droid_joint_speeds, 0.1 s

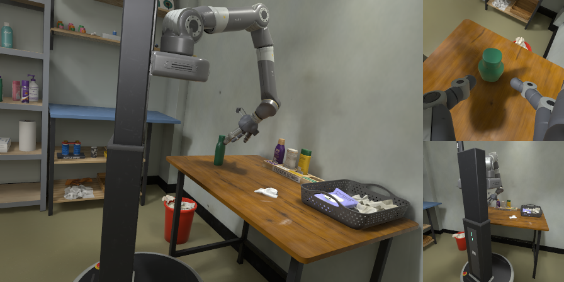R joints -29 66 -10 101 -99 -63 116, 399 303 896, -46 46 -76, 69 73 3, 63, tips 0 -44 175, 30 124 157, 0 42 178, -30 123 158. Torso joints 967. Base. Camera -46 -1096 1162, 23 95 -19, 97 -21 13

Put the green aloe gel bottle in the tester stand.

[-0.02, 0.10, 0.02, -0.12, -0.06, -0.09, 0.11, 0.58, 0.000, 0.000, 0.000, 0.000, 0.000, 0.000, 0.000, 0.000, 0.000, 0.000, 0.000, 0.000, 0.001, 0.000, 0.000, 0.00]
